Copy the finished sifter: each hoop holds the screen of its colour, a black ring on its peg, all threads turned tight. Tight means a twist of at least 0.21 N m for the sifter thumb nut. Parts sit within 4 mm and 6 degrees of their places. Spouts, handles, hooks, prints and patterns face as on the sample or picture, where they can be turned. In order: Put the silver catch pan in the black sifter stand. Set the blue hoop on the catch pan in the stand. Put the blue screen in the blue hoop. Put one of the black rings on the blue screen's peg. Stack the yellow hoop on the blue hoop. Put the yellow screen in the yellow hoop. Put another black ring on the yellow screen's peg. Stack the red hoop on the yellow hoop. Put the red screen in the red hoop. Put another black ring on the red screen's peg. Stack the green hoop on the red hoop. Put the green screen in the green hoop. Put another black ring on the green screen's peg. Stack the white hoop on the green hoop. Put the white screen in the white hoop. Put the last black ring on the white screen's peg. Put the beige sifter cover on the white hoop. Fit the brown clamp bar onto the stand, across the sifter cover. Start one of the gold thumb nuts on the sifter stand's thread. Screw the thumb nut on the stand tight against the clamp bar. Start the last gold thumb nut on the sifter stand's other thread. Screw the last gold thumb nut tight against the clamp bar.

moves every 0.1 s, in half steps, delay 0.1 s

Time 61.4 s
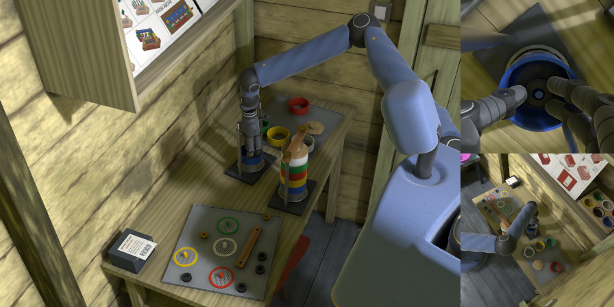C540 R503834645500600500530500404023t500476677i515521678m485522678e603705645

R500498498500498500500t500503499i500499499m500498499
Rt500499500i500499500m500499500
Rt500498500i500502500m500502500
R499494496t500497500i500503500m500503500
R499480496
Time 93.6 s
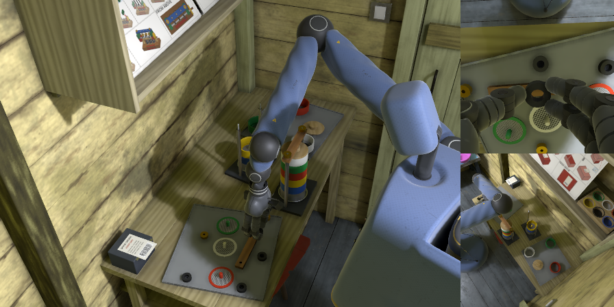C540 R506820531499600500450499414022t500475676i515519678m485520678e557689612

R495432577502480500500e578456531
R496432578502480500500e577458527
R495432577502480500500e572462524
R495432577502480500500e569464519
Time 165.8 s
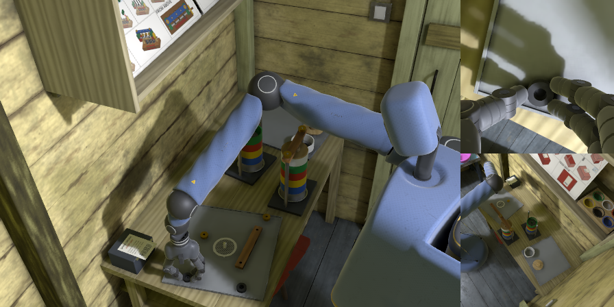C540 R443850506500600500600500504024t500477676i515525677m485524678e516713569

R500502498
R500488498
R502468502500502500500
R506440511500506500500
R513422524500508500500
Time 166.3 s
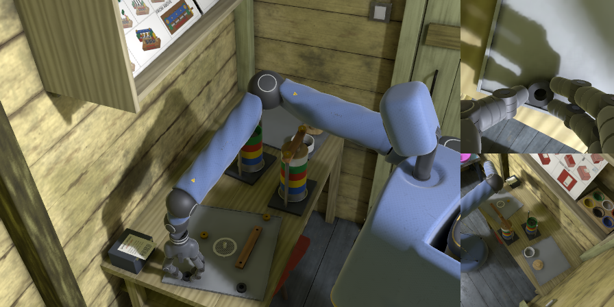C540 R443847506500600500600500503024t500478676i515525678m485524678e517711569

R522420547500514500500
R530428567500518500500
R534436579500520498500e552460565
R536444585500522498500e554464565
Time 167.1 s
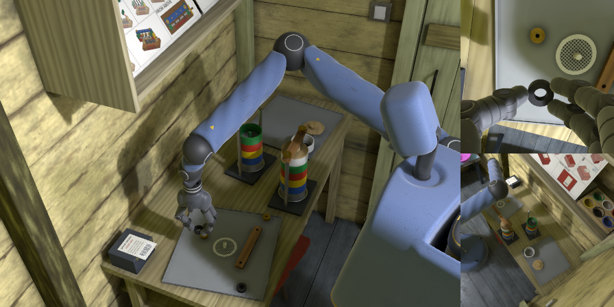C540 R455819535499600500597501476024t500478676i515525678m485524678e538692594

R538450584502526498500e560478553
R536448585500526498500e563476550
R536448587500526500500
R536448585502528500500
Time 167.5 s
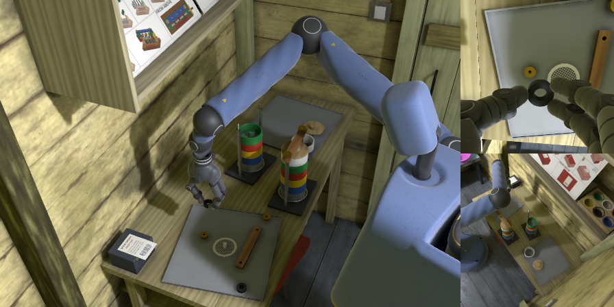C540 R464807554499600499590500457024t500478676i515525678m485524678e554686607

R535448583502528498500
R536448585502528498500
R536448585502528498500e563474530
R536448585500526498500e563450510
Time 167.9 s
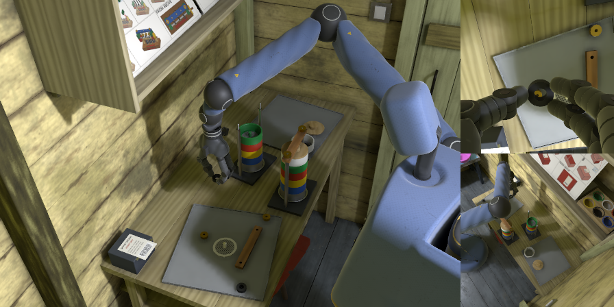C540 R472796574499600500579500439024t500478676i515525678m485524678e569682617

R535448583502526500500e562450506
R538448584502526500500e559474517
R536454587502526498500e556488523
R537460590502526498500e553492522
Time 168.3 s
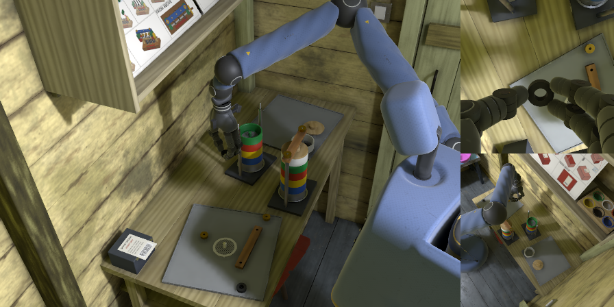C540 R481785593499600500565500424024t500478676i515525678m485524678e584673620

R537464590502524500500e551478510
R539468590502522500500e549470500
R541472592502522500500e546482505
R541480592502522500500e542500516
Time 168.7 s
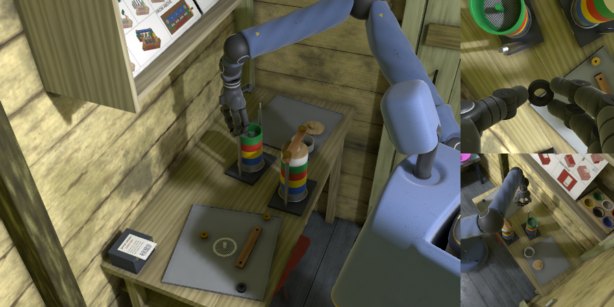C540 R489777614500600500549500413024t500478676i515525678m485524678e597668623

R540490596502522500500e537512523
R539506592502520498500e530518525
R535530581500516498500e522528526
R528552566502510500500
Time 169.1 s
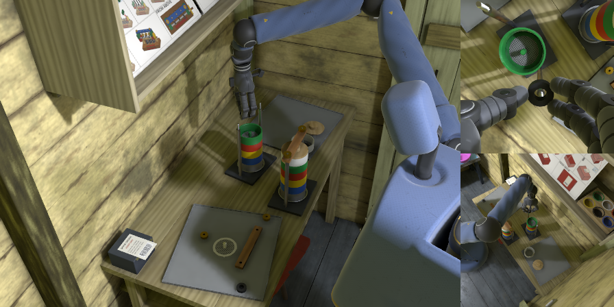C540 R498776636500600500534500406024t500478676i515525678m485524678e607669627

R518572537
R509580513502502500500e497562537
R502574500e494558532
R499560496e492540520
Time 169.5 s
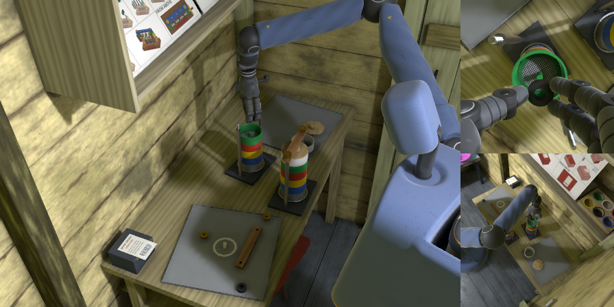C540 R503791645500600500529500404024t500478676i515525678m485524678e609679634

R499540494
R501524496
R501510496
hold
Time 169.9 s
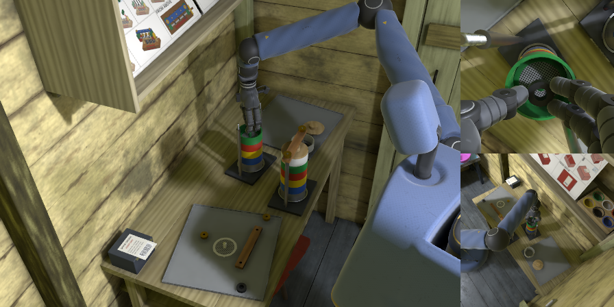C540 R503801646500600500529500404024t500478676i515525678m485524678e607684637

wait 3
R499496496
hold
R499496496
hold
hold
R500500498
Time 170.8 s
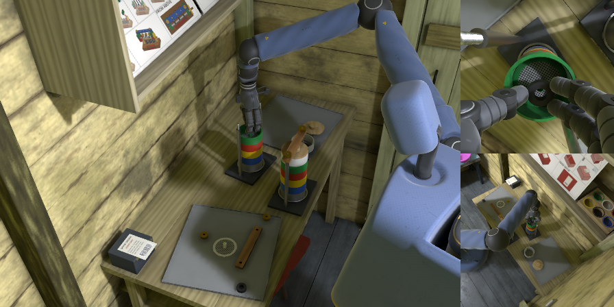C540 R502802645500600500529500404024t500478676i515525678m485524678e607685637

R500504498
R500508498
R500510498
R502512498t500504499i500496499m500495499
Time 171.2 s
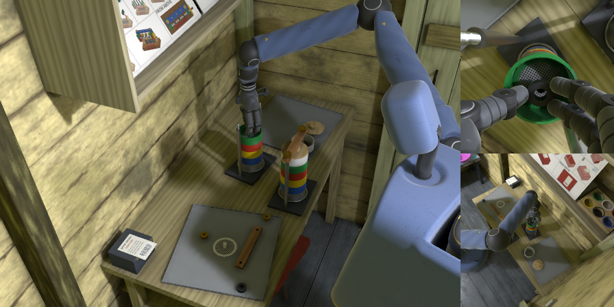C540 R502804646500600500529500404024t500478676i515525678m485524678e607686638

R501512496
R499510496
R499506496
hold
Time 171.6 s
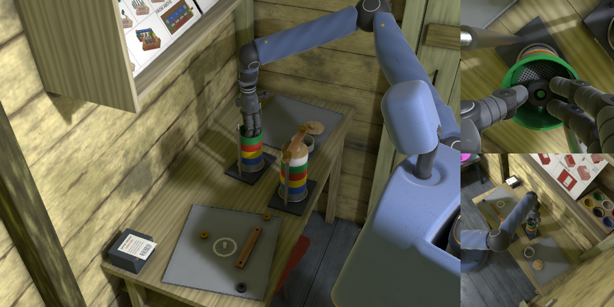C540 R502807646500600500529500404024t500477676i515524677m485523678e606687638

hold
hold
R500498500
R500498502
hold
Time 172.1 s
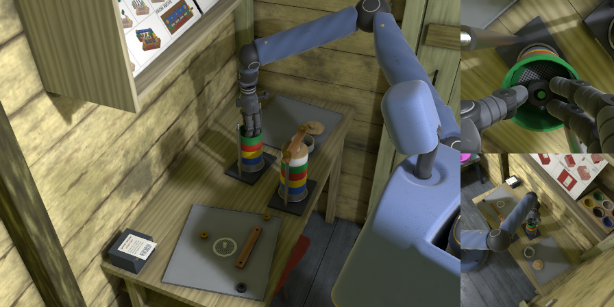C540 R502807646500600500529500404024t500477676i515524677m485523678e606688639

hold
hold
R501496496500498502500t500502499i500498499m500498499
Rt500501500i500499500m500499500
R500496498500498500500t500498500i500502500m500502500
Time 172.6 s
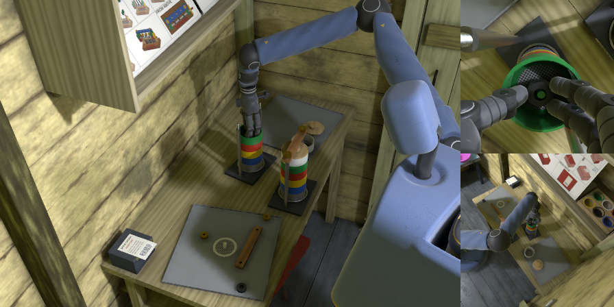C540 R502807646500600500530500405024t500477676i515524677m485523678e607688639

R500494498
R500482498500502500500
R500464498
R501438496t500498500i500499500e501470485
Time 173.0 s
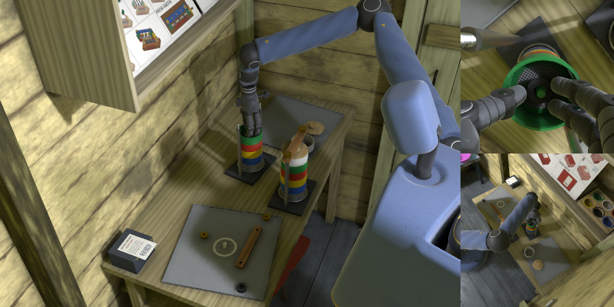C540 R502806646500600500530500405027t500475677i515526678m485525678e607687639

R501418496t500494500i500503500m500504500e502458479
R502402498t500486500i500512500m500512500e505456476
R509400502t500480500i500520500m500520500e510458478
R533412512t500475500i500525500m500525500
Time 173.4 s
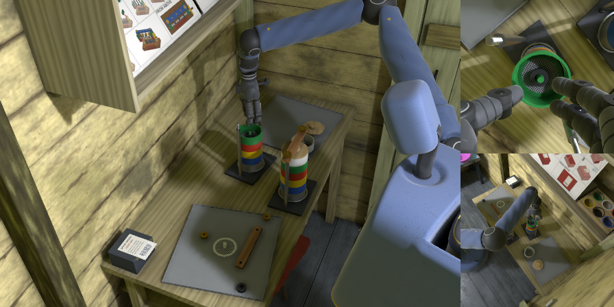C540 R503789646499600500530500404037t500469677i515529678m485529678e610678634

R557434521t500473500i500527500m500527500
R578464531
R589490537i500511500e572502514
R591518537e573512518
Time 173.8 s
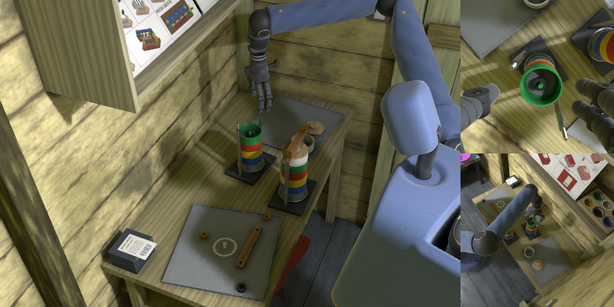C540 R514775651499600500530500404097t500439677i515559678m485559678e623672633

R586534531502500498500
R579552529m500501500
R569564527
R562576524
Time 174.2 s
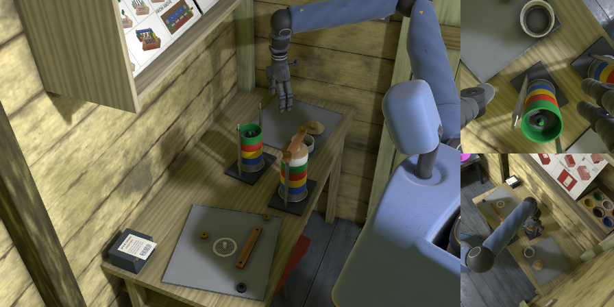C540 R534783659499600500530500405104t500436677i515562678m485562678e639677638

R555582519e544548524
R550584516e535546521
R548584517e533550522
R546588515
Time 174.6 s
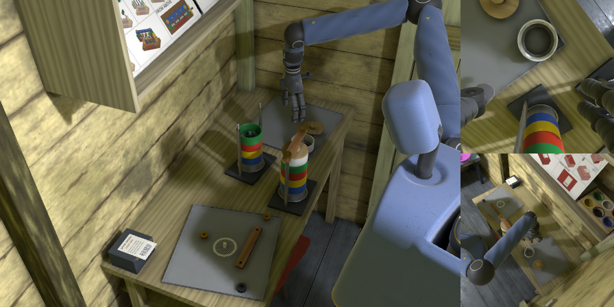C540 R546801665500600500530500405104t500436677i515562678m485562678e650686643

R544588516e537578529
R539586512e532582528
R533580510
R522566506e518560517
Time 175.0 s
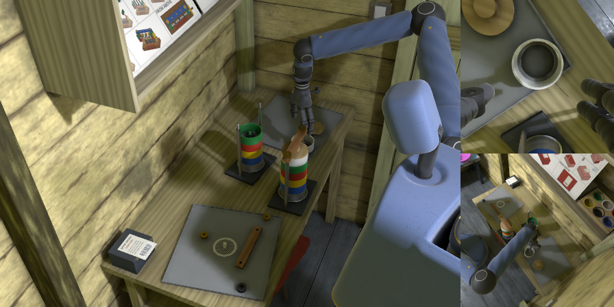C540 R556822668500600500530500405104t500436677i515562678m485562678e657701648

R515554501e513558516
R508538498e506540511
R502522498
R500508498
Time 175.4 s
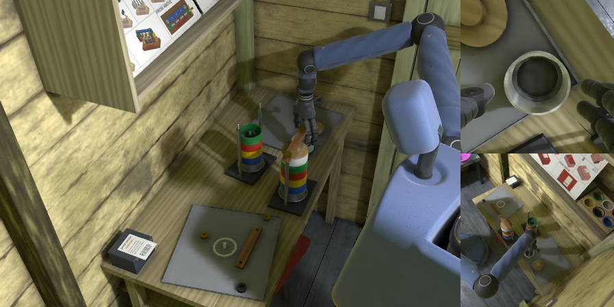C540 R560835670500600500530500405104t500436677i515562678m485562678e660711651

hold
hold
R499500496
R497506496
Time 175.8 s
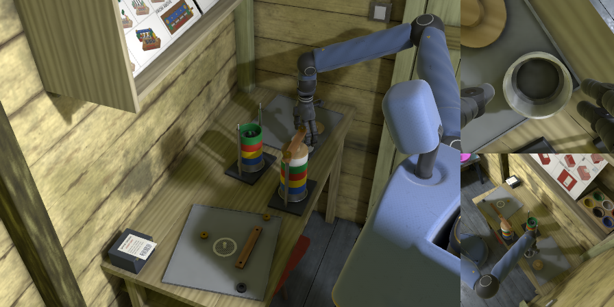C540 R560836670500600500530500405104t500436677i515562678m485562678e660712651

R497512496
R498514498
R500516498
R500518498
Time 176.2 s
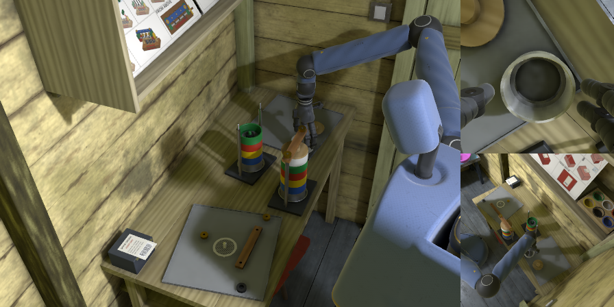C540 R559840670500600500530500405104t500436677i515562678m485562678e658714652

R499518496
R499516496e501526506
R502512498e503528505
R502510498500502500500t500505500i500496500m500496500e505526505
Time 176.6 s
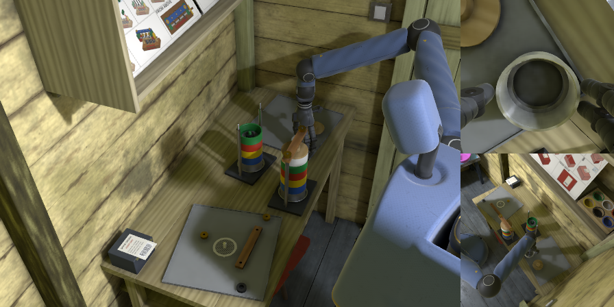C540 R559844670500600500530500405104t500436677i515562678m485562678e658717653

R499504496t500506500i500495500m500495500e503520504
R499500496t500505500i500495500
Ri500495500m500495500
Ri500495500m500495500
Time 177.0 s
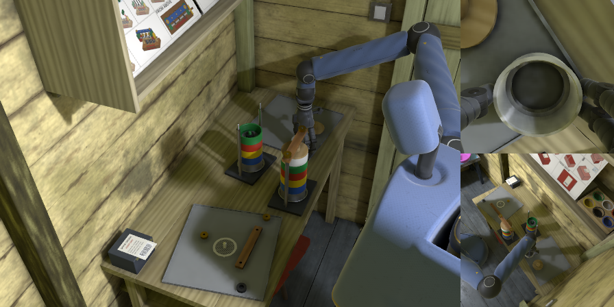C540 R559846670500600500529500404094t500440677i515558678m485558678e658720653

Rt500497500i500499500m500495500
Rt500499500m500499500
Rt500505500i500497500m500498500
Rt500510500i500493500m500494500
Rt500513500i500490500m500491500
Rm500490500
